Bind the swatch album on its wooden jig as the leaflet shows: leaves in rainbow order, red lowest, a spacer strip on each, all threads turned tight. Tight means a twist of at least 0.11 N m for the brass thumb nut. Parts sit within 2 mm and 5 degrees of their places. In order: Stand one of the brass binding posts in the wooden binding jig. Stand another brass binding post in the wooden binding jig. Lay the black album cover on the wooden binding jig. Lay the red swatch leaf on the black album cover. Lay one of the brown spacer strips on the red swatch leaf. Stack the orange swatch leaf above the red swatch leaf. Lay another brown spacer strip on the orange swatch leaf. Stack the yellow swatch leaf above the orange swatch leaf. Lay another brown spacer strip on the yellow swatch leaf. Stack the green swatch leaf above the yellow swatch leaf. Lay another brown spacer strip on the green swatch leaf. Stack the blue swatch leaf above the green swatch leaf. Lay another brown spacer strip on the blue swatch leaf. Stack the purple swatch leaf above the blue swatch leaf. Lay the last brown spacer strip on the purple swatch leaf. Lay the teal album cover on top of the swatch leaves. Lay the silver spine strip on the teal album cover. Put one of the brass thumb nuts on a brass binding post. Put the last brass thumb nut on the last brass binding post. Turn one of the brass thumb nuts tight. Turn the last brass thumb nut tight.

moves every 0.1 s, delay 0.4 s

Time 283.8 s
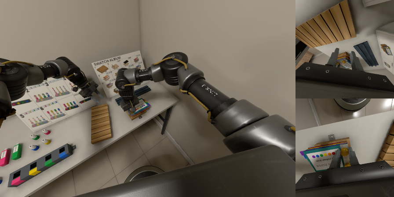C549 R473649350500600500421500438024e528556341 L418635365543590490522500598036e395546309 E488549

R500499500500473500500e497490499
R500499500500455500500
R501499499500446500500
R500500499500444500500
R500500500500444500500e494484497
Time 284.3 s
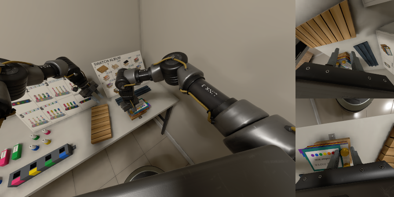C549 R473649350500600500428500431034e528556340 L418635365543590490522500598036e395546309 E488549

R500500500500445500500
R500499500500445500500e495490497
R500499500500444500500e500497500
R501500500500444500500e500499500
R501500500500444500500e500499500
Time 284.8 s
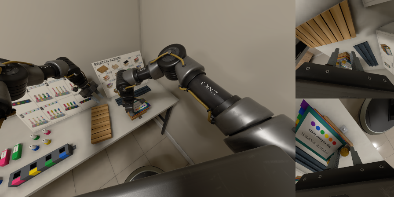C549 R473650349500600500519500402034e525549339 L418635365543590490522500598036e395547309 E488549

R500500500500444500500e500500500
R500500500500445500500e500500500
R500500500500444500500e500499500
R500499500500445500500e500499500
R500500500500444500500e500502500
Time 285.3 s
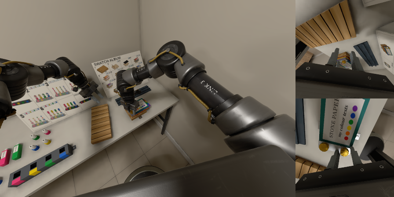C549 R473649349500600500594500466034e524546338 L418635365543590490522500598036e395547309 E488549

R500500500500444500500e502500501
R500500500500444500500e500500500
R500500500500445500500e500498500
R500500499500444500500e500498500
R500500500500444500500e500500500
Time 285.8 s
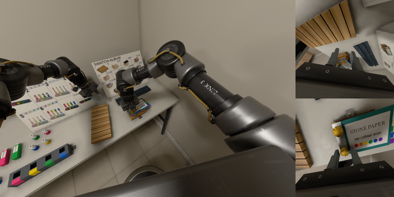C549 R473649350500600500578500563034e524546338 L418635365543590490522500598036e395546309 E488549

R500500500500444500500e503502502
R500500500500444500500e503502502
R500500500500444500500e500499500
R500500500500444500500e500499500
R500499500500445500500
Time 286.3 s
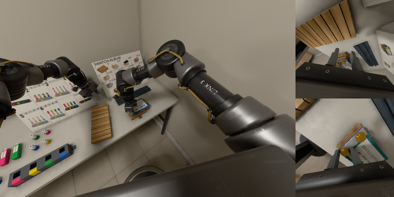C549 R473649350500600500496500600034e524546338 L418635365543590490522500598036e395546309 E488549

R500500500500448500494
R500500499500470500500
R501499499500497500500
R501500500500525500494
R500500500500545500500
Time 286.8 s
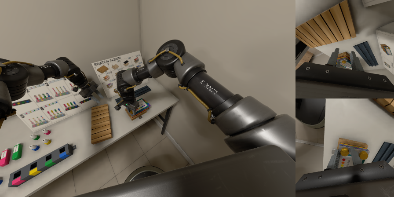C549 R473650350500600500408500539034e524546338 L418636365543590490522500598036e395547309 E488549

R500500500499554500494
R500500500500556500500
R501500500500556500494
R501500500500556500500
R501500500500556500500
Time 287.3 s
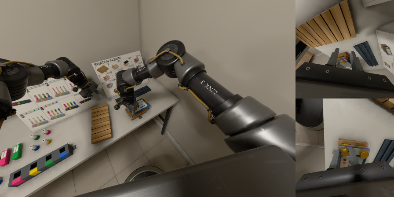C549 R473650349500600500422500563024e524546338 L418636365543590490522500598036e395547309 E488549

R500500500500556500500
R500500500500556500500e501508501
R500500499500556500500e501504500
R500500499500556500500e500500500
R500500499500555500500e498496500
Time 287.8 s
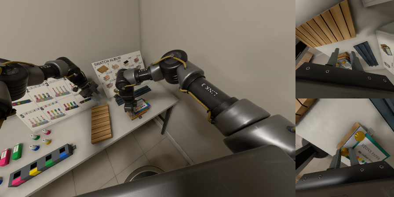C549 R473650350500600500514500599024e527554340 L418636365543590490522500598036e395547309 E488549

R500500499500555500500e500498499
R500500499500556500500e502501499
R500500500500556500500e500502500
R500500500500555500500e499502500
R500500499500556500500e499500500
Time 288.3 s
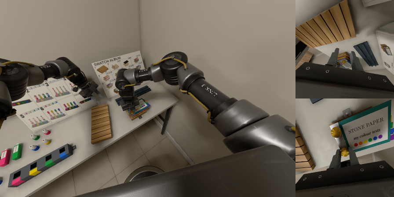C549 R473649350500600500592500539024e528556340 L418635365543590490522500598036e395546309 E488549

R500500499500557500500e500501500
R500500500500556500500e499500500
R500500500500556500500e499497499
R501500500500556500500e500499500
R501500500500557500500e501501500
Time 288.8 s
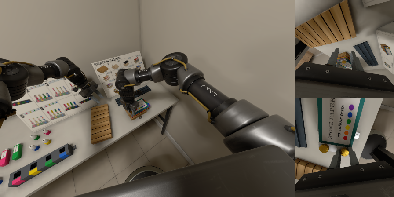C549 R473650350500600500581500441024e528556340 L418636365543590490522500598036e395547309 E488549

R501500500500556500500e500501500
R500500499500557501500e501501501
R500499500500556501500e501498501
R500500500500552500500
R500500500500534500500
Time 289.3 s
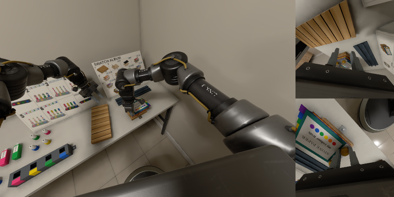C549 R473649350500600500491500400025e528556340 L418635365543590490522500598036e395546309 E488549

hold
R500500500500503500500
hold
hold
R500500500500495500500
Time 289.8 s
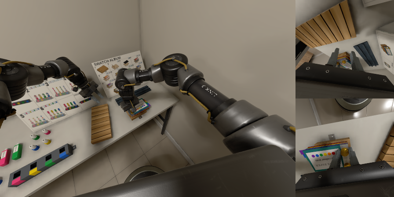C549 R473649350500600500422500437024e528558341 L418635365543590490522500598036e395547309 E488549

R500500500500490500512
hold
R500500499500497500500
hold
hold
hold
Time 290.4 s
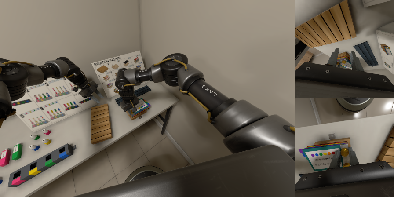C549 R473649350500600500426500432024e528557341 L418635365543590490522500598036e395547309 E488549

R501489501e500489502
R500477503e500476500
R498466511500499500500e497468498
R497459519499498500500e496465496
R497458527500497500500
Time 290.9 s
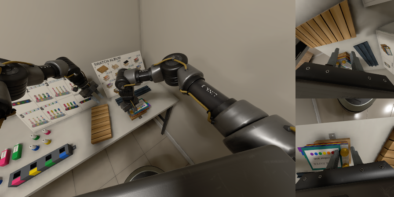C549 R473649349500600500428500430036e528557340 L418635365543590490522500598036e395547309 E488549

R497463529501496500500
R498472524501497501500
R499481517
R501490509
hold
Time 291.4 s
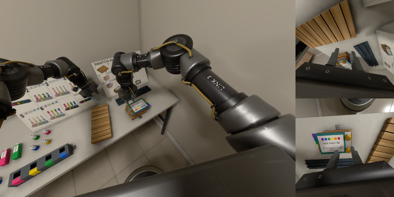C549 R472630359500600500431500428036e527542339 L418635365543590490522500598036e395547309 E488549

hold
hold
hold
hold
R500500500
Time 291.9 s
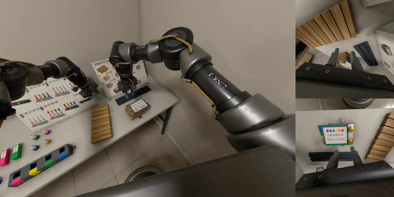C549 R471623365499600501432500427036e525537337 L418635365543590490522500598036e395546309 E488549

hold
hold
hold
hold
hold
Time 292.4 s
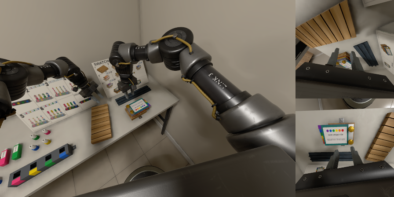C549 R471623365499600501432500427036e525537337 L418635365543590490522500598036e395546309 E488549

hold
hold
hold
hold
hold
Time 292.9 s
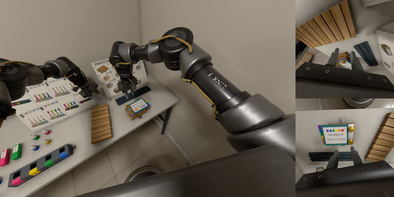C549 R471623365499600501432500427036e525537337 L418635365543590490522500598036e395546309 E488549

done
